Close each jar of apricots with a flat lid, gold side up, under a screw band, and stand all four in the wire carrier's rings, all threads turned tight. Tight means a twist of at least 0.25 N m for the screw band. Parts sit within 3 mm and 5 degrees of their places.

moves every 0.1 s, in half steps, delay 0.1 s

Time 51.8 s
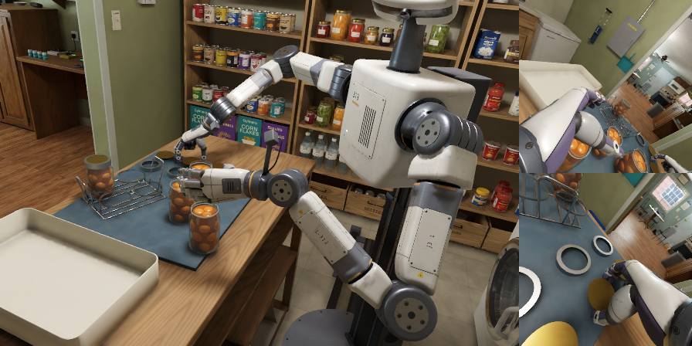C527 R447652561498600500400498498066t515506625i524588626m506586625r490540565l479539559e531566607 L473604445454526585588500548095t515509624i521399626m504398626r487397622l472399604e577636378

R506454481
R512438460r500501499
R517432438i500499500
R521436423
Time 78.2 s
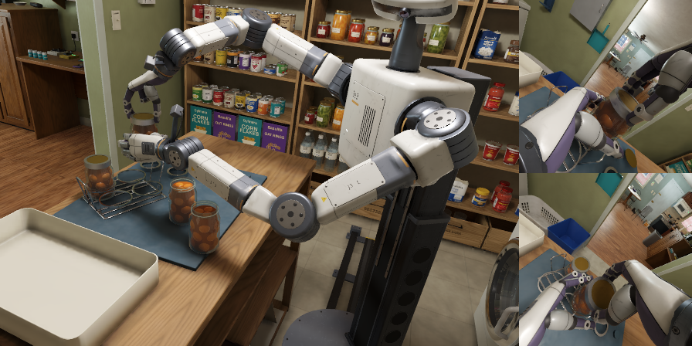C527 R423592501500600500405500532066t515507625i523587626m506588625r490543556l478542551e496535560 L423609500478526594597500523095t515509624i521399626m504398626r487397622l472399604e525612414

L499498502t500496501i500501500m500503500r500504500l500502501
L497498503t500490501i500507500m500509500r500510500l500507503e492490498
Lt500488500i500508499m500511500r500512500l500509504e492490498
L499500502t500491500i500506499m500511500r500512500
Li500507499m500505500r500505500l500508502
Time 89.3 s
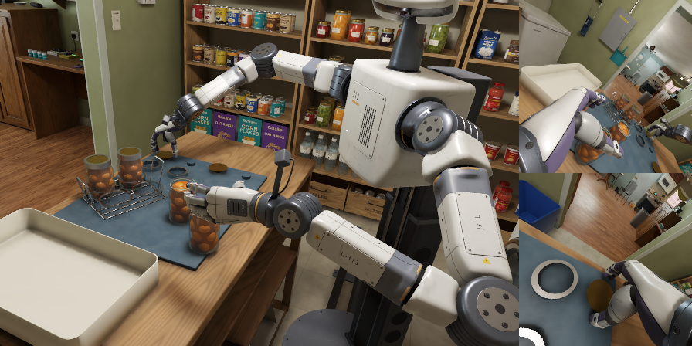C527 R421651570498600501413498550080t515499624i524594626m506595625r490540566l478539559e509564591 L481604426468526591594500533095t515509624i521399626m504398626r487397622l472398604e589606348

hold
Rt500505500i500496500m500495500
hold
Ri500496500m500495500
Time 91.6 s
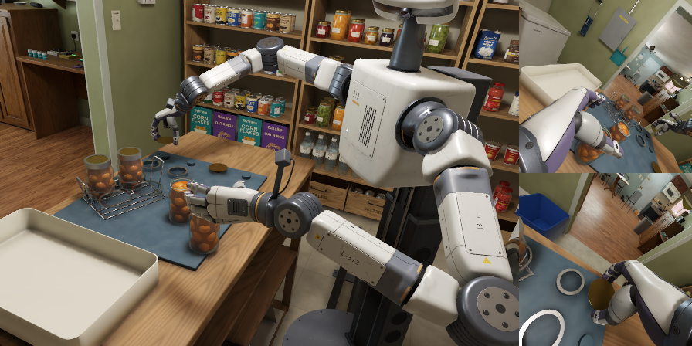C527 R425632557498600501409498542065t515507624i524587626m506586625r490541564l479539557e513558594 L482604427468526591594500533095t515509624i521399626m504398626r487397622l472398604e589606348

R536474396501490498500
R536482394500490500500
R537484392498490499500e468482461
R539484393499490498500e465480456
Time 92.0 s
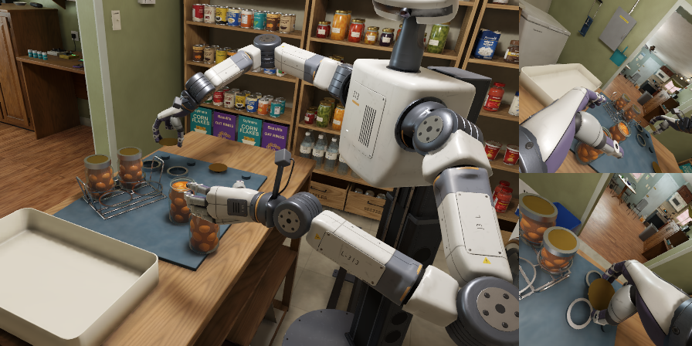C527 R434625533498600501406497534065t515507624i524587626m506586625r490541564l479539557e507554587 L481604427468526591594500533095t515509624i521399626m504398626r487397622l472398604e589606348

R538482395501490498500e463480449
R536484394500488500500e463484445
R536484394500488500500
R536484396500490500500
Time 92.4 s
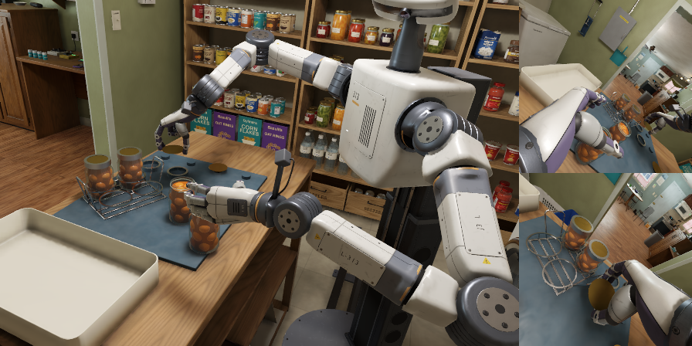C527 R441622513498600501404498527065t515507624i524587626m506586625r490541564l479539557e501551579 L481604427468526591594500533095t515509624i521399626m504398626r487397622l472398604e589606348

R536484394498490499500
R536484394498490499500
R538482397500490500500
R537484400501490498500e474482419
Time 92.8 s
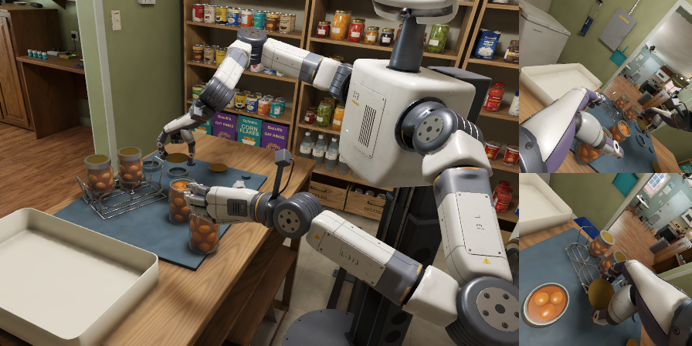C527 R448619492498600501402498520065t515507624i524587626m506586625r490541564l479539557e493549565 L481604426468526591594500533095t515509624i521399626m504398626r487397622l472398604e589606348

R529486419501492498500
R520490441500494500500
R511494470t499502500
R503498490
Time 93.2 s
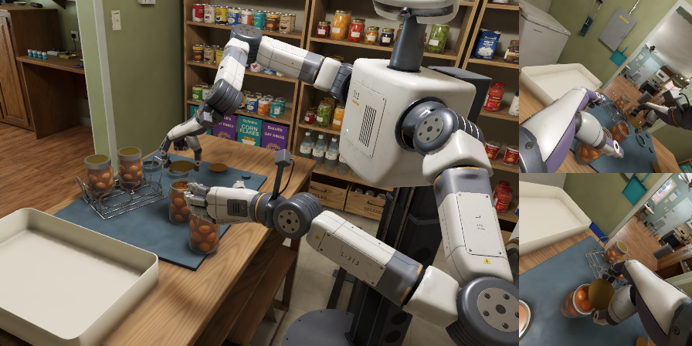C527 R454616474498600501401498514065t515507624i524587626m506586625r490541564l479539557e489546551 L481604426468526591594500533095t515509624i521399626m504398626r487397622l472398604e589606348

hold
Rt500502500
hold
hold
hold
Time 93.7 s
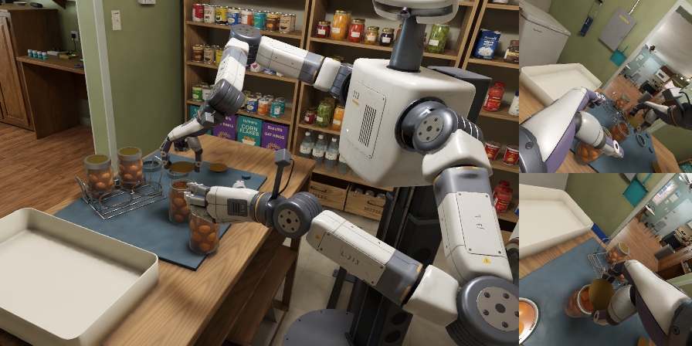C527 R455615473498600501401498514065t515507624i524587626m506586625r490541564l479539557e489546549 L481604426468526591594500533095t515509624i521399626m504398626r487397622l472398604e589606348

R502518499
R503536497498500499500
R501540496
R501532498
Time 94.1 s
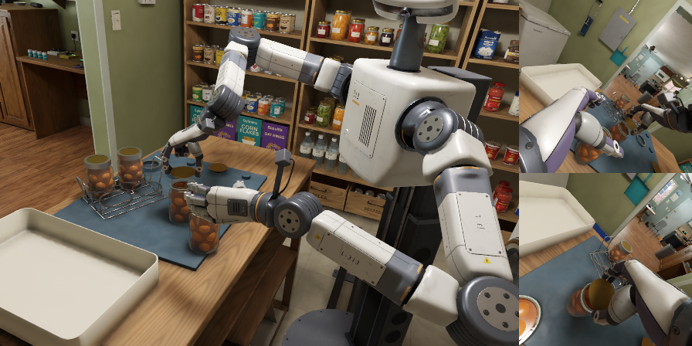C527 R455620472499600500401499514065t515507624i524587626m506586625r490541564l479539557e488548549 L481604426468526591594500533095t515509624i521399626m504398626r487397622l472398604e589606348

R500526500
R502524501
R500514500
Rt501501500m500499500
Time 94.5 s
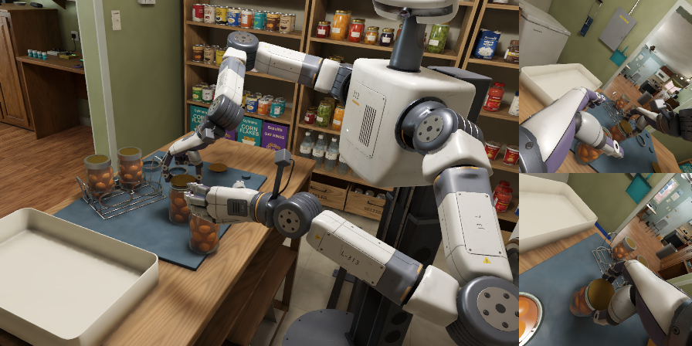C527 R455625472499600500401499514065t515507624i524587626m506586625r490541564l479539557e488551548 L481604426468526591594500533095t515509624i521399626m504398626r487397622l472398604e589606348

Rt500501500
Rt500499500i500501500m500501500
Rt500497500i500504500m500503500
Rt500495500i500506500m500506500
